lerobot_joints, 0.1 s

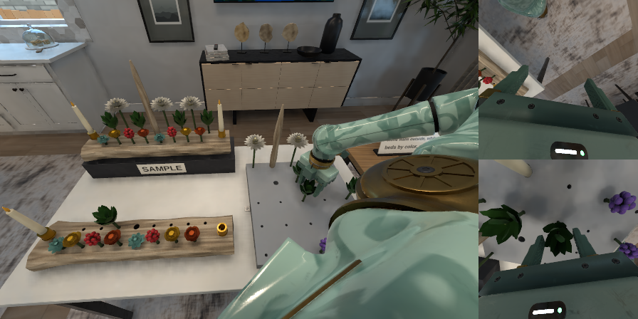R joints 64 105 -97 120 94 -64 -44, 227 -502 88, 0 0 -100, -99 17 0, 55. L joints 137 90 -118 122 144 -128 79, 326 424 309, 0 0 -100, 0 100 0, 110. Torso joints 397. Base. Head -43 44. Camera 106 -56 605, 52 -49 -70, -68 -73 0
{"right_j1.pos": 63.6, "right_j2.pos": 105.2, "right_j3.pos": -96.9, "right_j4.pos": 120.5, "right_j5.pos": 94.2, "right_j6.pos": -63.8, "right_j7.pos": -43.8, "right_grip.pos": 50, "left_j1.pos": 136.8, "left_j2.pos": 90.1, "left_j3.pos": -117.6, "left_j4.pos": 122.5, "left_j5.pos": 144.1, "left_j6.pos": -128.4, "left_j7.pos": 79.3, "left_grip.pos": 100, "t1.pos": 397.1, "forward.pos": 0.0, "left.pos": 0.0, "turn_left.pos": 0.0, "pan.pos": -43.2, "tilt.pos": 44.3}

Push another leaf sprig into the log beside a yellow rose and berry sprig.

{"right_j1.pos": 63.6, "right_j2.pos": 105.5, "right_j3.pos": -96.6, "right_j4.pos": 120.7, "right_j5.pos": 94.5, "right_j6.pos": -64.1, "right_j7.pos": -43.9, "right_grip.pos": 38, "left_j1.pos": 136.8, "left_j2.pos": 90.1, "left_j3.pos": -117.6, "left_j4.pos": 122.5, "left_j5.pos": 144.1, "left_j6.pos": -128.4, "left_j7.pos": 79.3, "left_grip.pos": 100, "t1.pos": 397.1, "forward.pos": 0.0, "left.pos": 0.0, "turn_left.pos": 0.0, "pan.pos": -43.1, "tilt.pos": 44.3}
